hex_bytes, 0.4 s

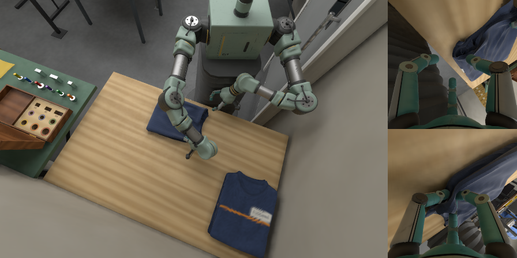R 21 995 287, -32 82 48, -35 -57 74, 8, tips 0 -14 145, 9 7 143, -8 7 143. L 168 942 483, -49 87 -8, -29 -25 -92, 61, tips 0 39 147, 33 -19 147, -33 -19 147. Base. Camera 1822, 4 94 33, 100 -4 0

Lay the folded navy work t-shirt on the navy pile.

80789D6FD800800800FFF80080080080080080080080080080080080080080080091C800800800800800800800800800800800800
